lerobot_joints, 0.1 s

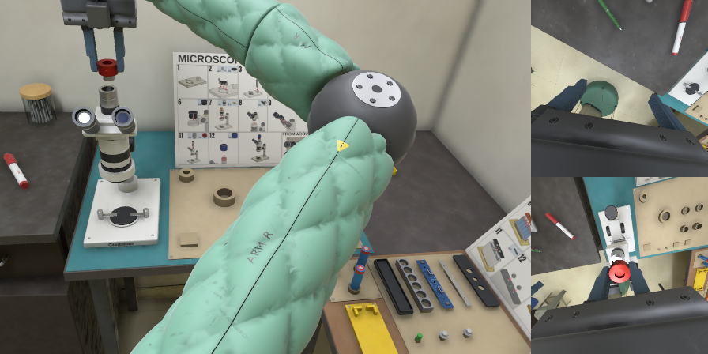R joints 109 30 -87 87 105 -102 44, 829 -82 367, 2 1 -100, 26 -97 -1, 32. L joints 91 53 -71 117 -81 106 -85, 671 239 255, 0 0 -100, 50 -87 0, 110. Torso joints 558. Camera 117 -381 680, 81 0 -59, 7 -99 10
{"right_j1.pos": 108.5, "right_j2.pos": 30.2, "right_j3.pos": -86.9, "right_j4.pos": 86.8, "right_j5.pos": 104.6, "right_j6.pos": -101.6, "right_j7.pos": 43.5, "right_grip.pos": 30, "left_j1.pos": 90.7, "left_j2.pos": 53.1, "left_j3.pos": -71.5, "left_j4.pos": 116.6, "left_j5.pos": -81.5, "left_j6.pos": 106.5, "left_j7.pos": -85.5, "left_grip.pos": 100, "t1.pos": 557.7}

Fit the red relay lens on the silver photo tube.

{"right_j1.pos": 108.2, "right_j2.pos": 30.3, "right_j3.pos": -87.4, "right_j4.pos": 87.7, "right_j5.pos": 104.6, "right_j6.pos": -100.3, "right_j7.pos": 45.6, "right_grip.pos": 21, "left_j1.pos": 90.7, "left_j2.pos": 52.9, "left_j3.pos": -71.5, "left_j4.pos": 116.6, "left_j5.pos": -81.5, "left_j6.pos": 106.5, "left_j7.pos": -85.4, "left_grip.pos": 100, "t1.pos": 557.3}
